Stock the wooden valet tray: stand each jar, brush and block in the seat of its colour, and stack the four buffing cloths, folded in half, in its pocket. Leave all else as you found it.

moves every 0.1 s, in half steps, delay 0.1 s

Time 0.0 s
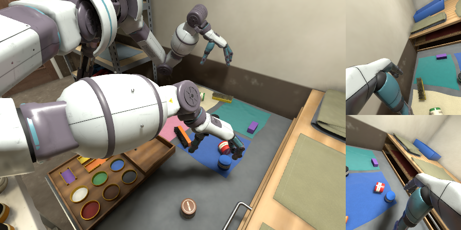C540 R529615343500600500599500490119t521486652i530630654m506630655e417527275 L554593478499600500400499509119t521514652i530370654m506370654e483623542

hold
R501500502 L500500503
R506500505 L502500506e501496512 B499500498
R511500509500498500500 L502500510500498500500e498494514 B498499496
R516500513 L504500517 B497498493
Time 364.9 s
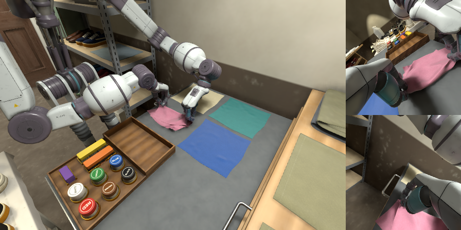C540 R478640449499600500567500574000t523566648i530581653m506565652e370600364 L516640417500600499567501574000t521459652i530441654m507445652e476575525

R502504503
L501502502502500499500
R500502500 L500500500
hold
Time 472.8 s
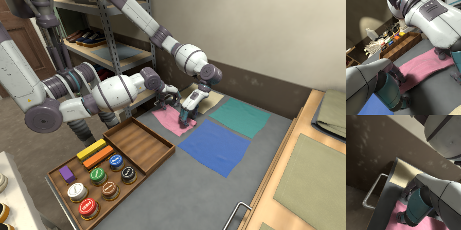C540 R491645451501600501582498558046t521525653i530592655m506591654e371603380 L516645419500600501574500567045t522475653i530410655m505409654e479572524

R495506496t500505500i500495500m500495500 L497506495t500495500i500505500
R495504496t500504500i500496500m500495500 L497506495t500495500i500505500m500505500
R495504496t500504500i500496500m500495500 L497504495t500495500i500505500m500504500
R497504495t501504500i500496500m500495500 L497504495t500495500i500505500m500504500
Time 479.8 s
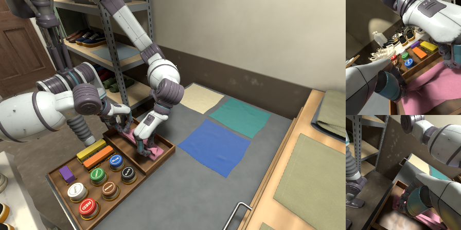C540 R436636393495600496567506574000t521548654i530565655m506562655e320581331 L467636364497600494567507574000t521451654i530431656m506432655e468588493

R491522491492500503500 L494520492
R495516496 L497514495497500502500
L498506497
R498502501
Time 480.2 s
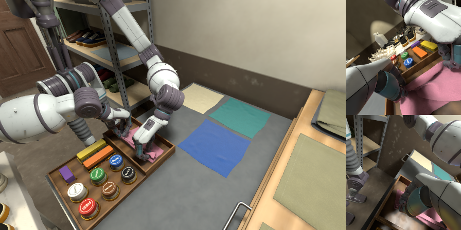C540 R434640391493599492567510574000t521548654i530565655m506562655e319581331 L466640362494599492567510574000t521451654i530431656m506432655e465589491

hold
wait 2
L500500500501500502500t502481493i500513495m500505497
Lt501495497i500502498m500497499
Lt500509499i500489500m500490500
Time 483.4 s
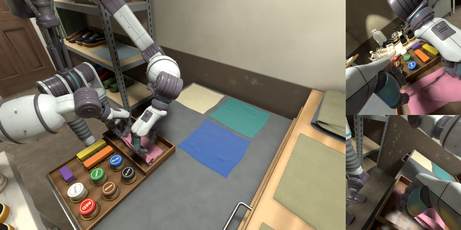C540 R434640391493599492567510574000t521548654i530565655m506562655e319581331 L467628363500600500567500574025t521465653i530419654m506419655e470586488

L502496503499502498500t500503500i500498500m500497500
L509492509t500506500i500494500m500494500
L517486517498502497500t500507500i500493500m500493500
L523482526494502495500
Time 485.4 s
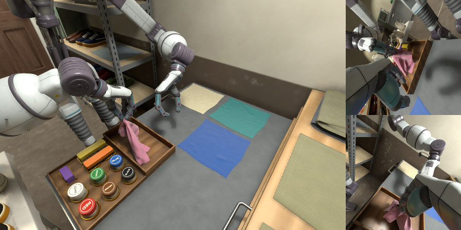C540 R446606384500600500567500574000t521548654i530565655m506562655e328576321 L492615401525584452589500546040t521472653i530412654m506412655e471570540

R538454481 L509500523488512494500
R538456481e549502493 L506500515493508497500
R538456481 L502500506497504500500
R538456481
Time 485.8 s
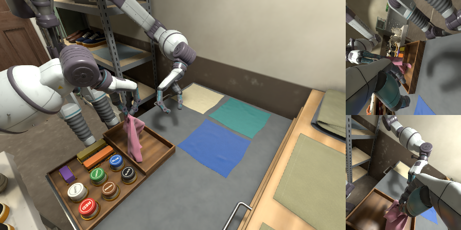C540 R453597380500600500567500574000t521548654i530565655m506562655e338575318 L494615405524579443592500539040t521472653i530412654m506412655e470567547

R540454480 L500500500
R541456481
R543458485
R544458486
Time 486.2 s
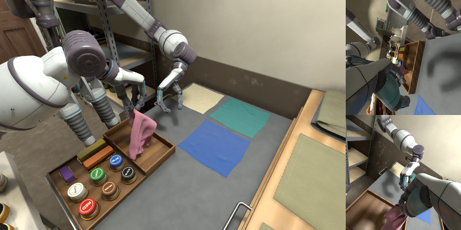C540 R461588376500600500567500574000t521548654i530565655m506562655e348574316 L494615405524579443592500539040t521472653i530412654m506412655e470567547

R544460486
R544458486
R544460486
R545460488
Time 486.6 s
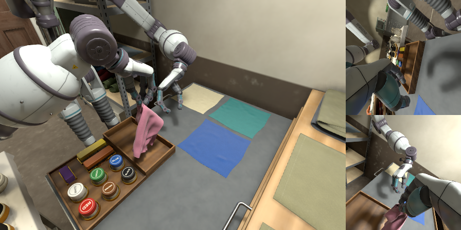C540 R470580373500600500567500574000t521548654i530565655m506562655e359573314 L494615405524579443592500539040t521472653i530412654m506412655e470567547

R546462490
R546462490
R549462493
R550464499e560492509
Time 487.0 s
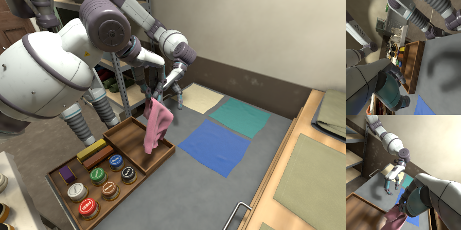C540 R479572371500600500567500574000t521548654i530565655m506562655e371570313 L494615405524579443592500539040t521472653i530412654m506412655e470567547

R551470511e561494514
R551476521e560496516
R544484525
R538490522
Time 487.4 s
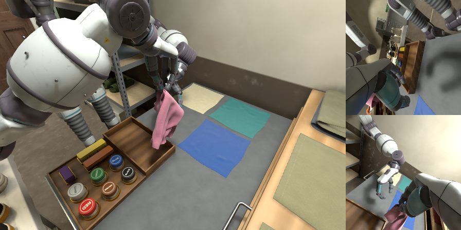C540 R490566374499600500567500574000t521548654i530565655m506562655e383568315 L494615405524579443592500539040t521472653i530412654m506412655e470567547

R525494519
R516494513
hold
hold
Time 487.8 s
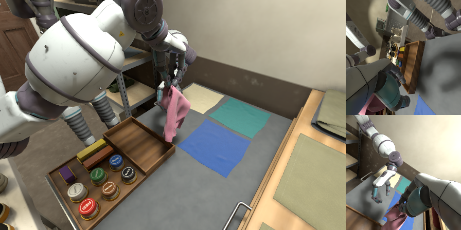C540 R494565377499600500567501574000t521548654i530565655m506562655e390567318 L494615405524579443592500539040t521472653i530412654m506412655e470567547

hold
hold
R502500499
hold
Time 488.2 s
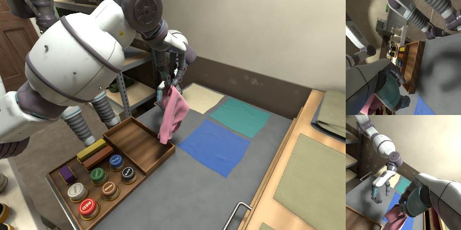C540 R494565377500600500567500574000t521548654i530565655m506562655e390567318 L494615405524579443592500539040t521472653i530412654m506412655e470567547

hold
hold
hold
hold
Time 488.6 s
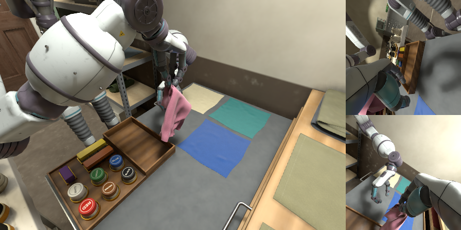C540 R495565377500600500567500574000t521548654i530565655m506562655e390567318 L494615405524579443592500539040t521472653i530412654m506412655e470567547

hold
hold
hold
hold
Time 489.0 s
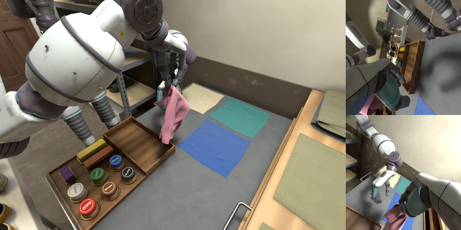C540 R495565377500600500567500574000t521548654i530565655m506562655e390567318 L494615405524579443592500539040t521472653i530412654m506412655e470567547

hold
hold
hold
hold
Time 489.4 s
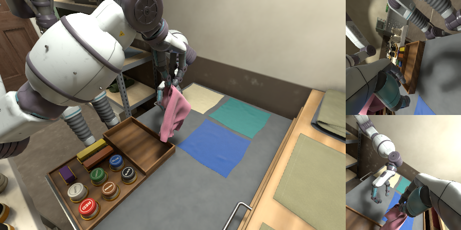C540 R495565377500600500567500574000t521548654i530565655m506562655e390567318 L494615405524579443592500539040t521472653i530412654m506412655e470567547

hold
hold
hold
hold
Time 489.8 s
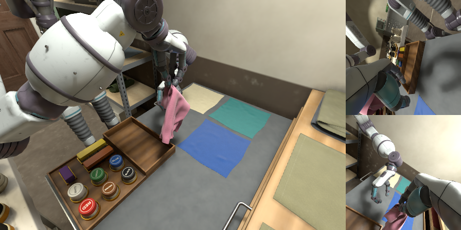C540 R495565377500600500567500574000t521548654i530565655m506562655e390567318 L494615405524579443592500539040t521472653i530412654m506412655e470567547

hold
hold
hold
hold
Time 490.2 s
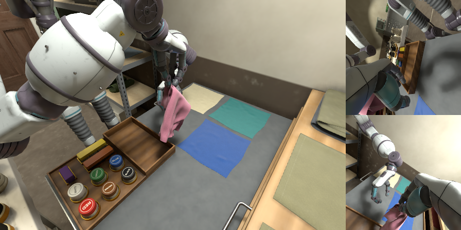C540 R495565377500600500567500574000t521548654i530565655m506562655e390567318 L494615405524579443592500539040t521472653i530412654m506412655e470567547

hold
hold
hold
hold
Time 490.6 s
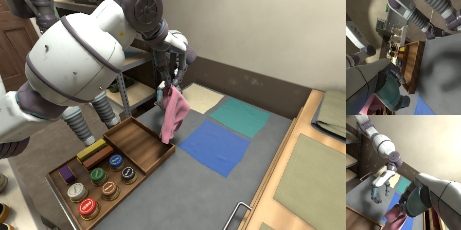C540 R495565377500600500567500574000t521548654i530565655m506562655e390567318 L494615405524579443592500539040t521472653i530412654m506412655e470567547

L500500500499502498500
R498500501500496500500 L502500499
R498500501499490498500 L503498498496504498500
R500500500499486498500 L504496495493508497500
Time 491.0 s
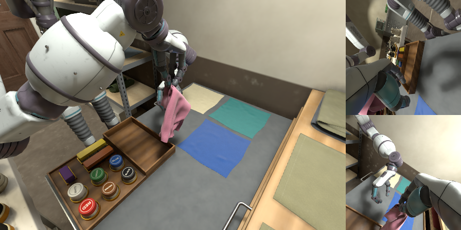C540 R494565377500600500566500575000t521548654i530565655m506562655e391567318 L494615405524578443593500538040t521472653i530412654m506412655e470567547

R500500500499484498500 L505496494490510497500
R500500500499480498500 L507494493488512496500
R500500500498478497500 L507494493488512496500
R500500500498478497500 L508492490488514496500
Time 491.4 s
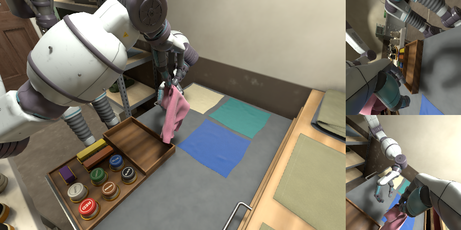C540 R494565377502600499556500583000t521548654i530565655m506562655e392566317 L495614403521573435595500531040t521472653i530412654m506412655e470568546

R498500501498480497500 L508492490488514496500
R498500501499480498500 L509494491488512496500
R498500501499480498500 L507494493488512496500
R498500501499478498500 L507494493488512496500
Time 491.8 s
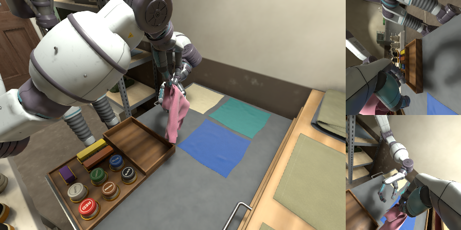C540 R494565377504600498543500590000t521548654i530565655m506562655e393564317 L496612401516567428598500522040t521472653i530412654m506412655e470569544

R500500500500478497500 L509494491489514498500
R500500500500478497500 L508494490489514498500
R499502498500480497500 L509494489489514498500
R497500500498480497500 L508494490486512498500
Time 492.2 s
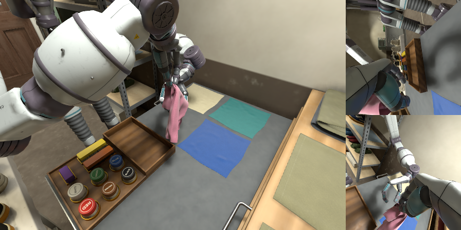C540 R494565377507600498529500596000t521548654i530565655m506562655e395563316 L497610399510560421599500512040t521472653i530412654m506412655e470570542

R498500501498478497500 L509494491487512499500
R498500501499478498500 L507494493487512499500
R500500500500482497500 L509494491490512500500
R502500499500484497500 L505498494492510499500
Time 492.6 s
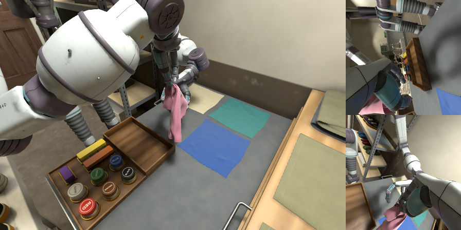C540 R494565377509600498515500599000t521548654i530565655m506562655e397562316 L499609397503553415600500504040t521472653i530412654m506412655e470572538

R500500500499488498500 L504498495494506499500
R498500501500492500500
R498500501
L500500500500502500500
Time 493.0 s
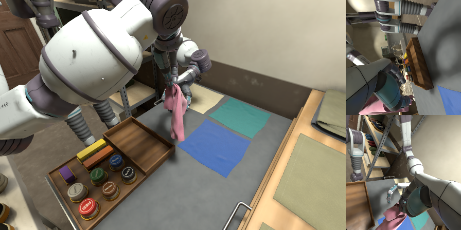C540 R494565377510599499507500600000t521549654i530565655m506562655e398561316 L500608396500550413600500500040t521472653i530412654m506412655e471573536

hold
L500500497500500500500
hold
L500500500
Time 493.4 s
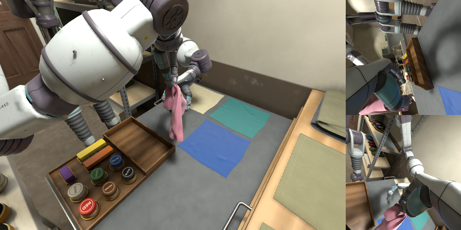C540 R494565377510599499507500600000t521549654i530565655m506562655e398561316 L500608396500550413600500499040t521472653i530412654m506412655e471573535

hold
hold
hold
hold
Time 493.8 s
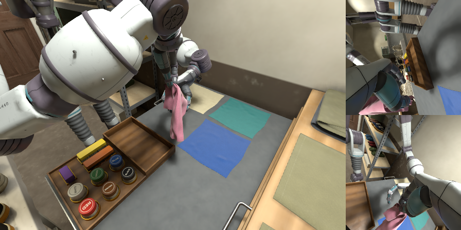C540 R494565377510599499507500600000t521549654i530565655m506562655e398561316 L500608396500550413600500500040t521472653i530412654m506412655e471573535

hold
hold
hold
hold
R500500500499498498500 Lt500497500i500502500m500504500
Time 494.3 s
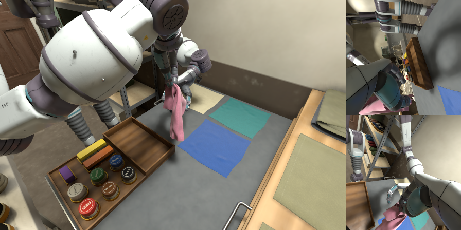C540 R494565377510599499507500600000t521549654i530565655m506562655e398561316 L500608396500550413600500500040t521472653i530412654m506412655e471573535

L503502500500502500500t500496500i500504500
R500500500500494497500 L507502500500504500500
R500500500500490497500 L511502502503506500500t500499500i500499500
R499500498501486494500 L516504501503510500500t500494499i500503500m500503499
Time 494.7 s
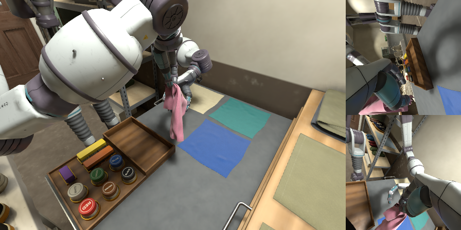C540 R494565377511599499506500600000t521549654i530565655m506562655e398561316 L500609396499550413600500498033t521469653i530415654m506416655e472573535

R499500498500484493500 L518506502503512500500t500499500i500501500m500501500
R497502500500482493500 L519508499503512500500t500497500i500503500m500502500
R497500500500482493500 L519506499503512500500t500502501i500500501m500499501
R497500500501484494500 L519506499503514498500m500499500
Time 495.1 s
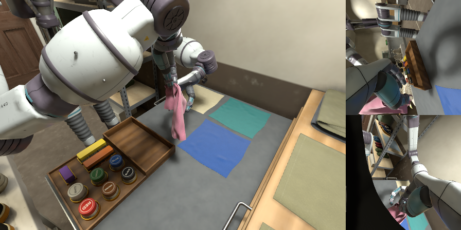C540 R494566377516599501495500600000t521549654i530565655m506562655e398560316 L503610397492551415600500491029t521466653i530416654m506417654e475573531

R499500498501484494500 L519506496503514498500
R499500498501484494500 L518506495504514499500t500501500
R499500498501482494500 L517506493504512499500i500500499
R499502498501482494500 L515506490504512499500
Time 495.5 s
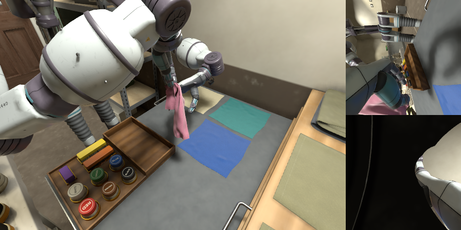C540 R494565377520598503483500599000t521549654i530565655m506562655e398560316 L507611396484553417598500481031t521467653i530416655m506416654e480571524

R499500498501482494500 L512508486504514499500
R499500498501484494500 L514508485504514499500
R499500498503484493500 L514506485503514498500
R499502498503484493500 L511506485503512498500
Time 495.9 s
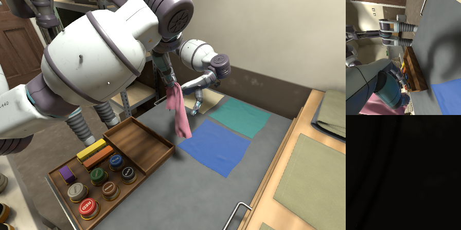C540 R493566377524597507471500596000t521549654i530565655m506562655e399560315 L510612394477555420596500472031t521468653i530416654m506416654e484570517

R499502498503484493500e499488488 L511504488503512498500e521488468
R499500498501484494500e499480481 L509504489504510499500e519488472
R499498498502488496500e499478481 L506504491503508500500
R497502500502492499500 L503504493
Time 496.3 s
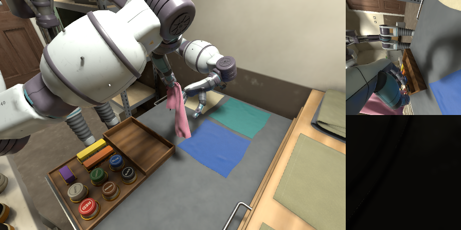C540 R493566377527596511461500592000t521549654i530565655m506562655e399558314 L512613392471557423593500464031t521468653i530416654m506416654e488568510

R500500500502494499500 L503502498502502499500
L502500499
R500498500
hold
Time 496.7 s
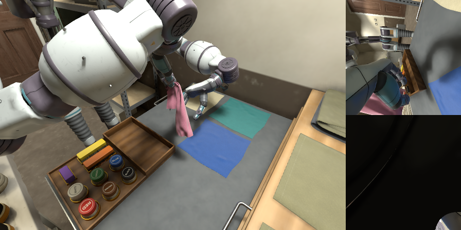C540 R493566377528595513457500590000t521549654i530565655m506562655e399556313 L512614391469557424593500462031t521468653i530416654m506416654e489568507

hold
R500500500
hold
hold
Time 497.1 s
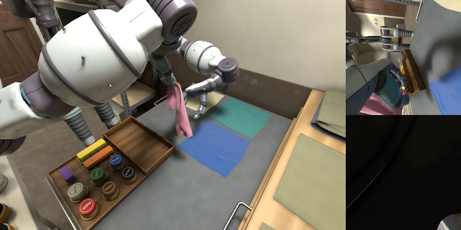C540 R493566377527595513457500590000t521549654i530565655m506562655e399556312 L512614391469558424593500462031t521468653i530416654m506416654e489568507

hold
hold
hold
hold
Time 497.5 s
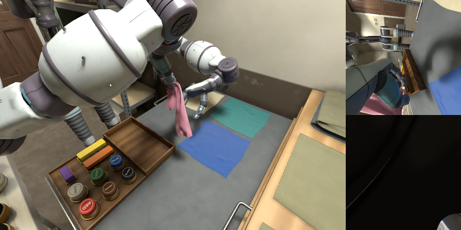C540 R493566377527595513457500590000t521549654i530565655m506562655e399556313 L512614391469558424593500462031t521468653i530416654m506416654e489568508

hold
hold
hold
hold
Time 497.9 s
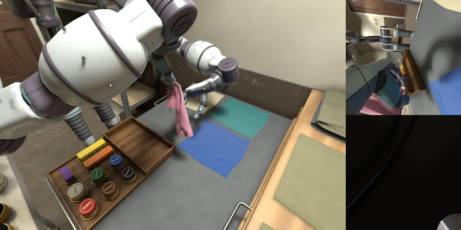C540 R493566377527595513457500590000t521549654i530565655m506562655e399556313 L512614391469558424593500462031t521468653i530416654m506416654e489568508

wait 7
L500500497
L501500494
L499500488
L499500484
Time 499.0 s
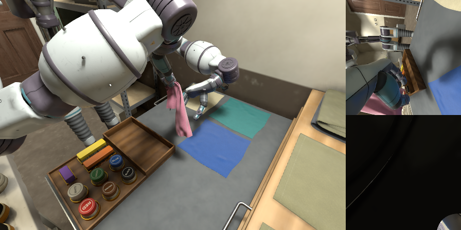C540 R493566377527595513457500590000t521549654i530565655m506562655e399556313 L512614390469558424593500462031t521468653i530416654m506416654e489568507

L498500480
L500498476
L499498474
L499500474
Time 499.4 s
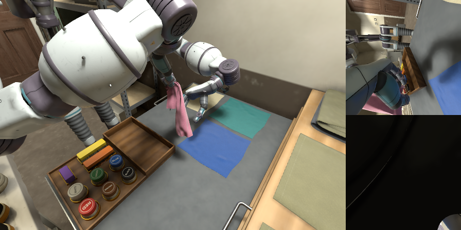C540 R493566377527595513457500590000t521549654i530565655m506562655e399556313 L512614386469558424593500462031t521468653i530416654m506416654e490568504

L496500476
L494500475
L493498476
L491500477
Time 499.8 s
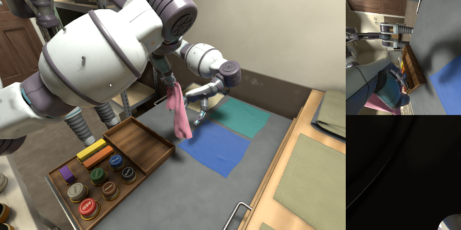C540 R493566377527595513457500590000t521549654i530565655m506562655e399556313 L511614381469558424593500462031t521468653i530416654m506416654e490569499

L490500478
L490500478
L490498478
L488498479
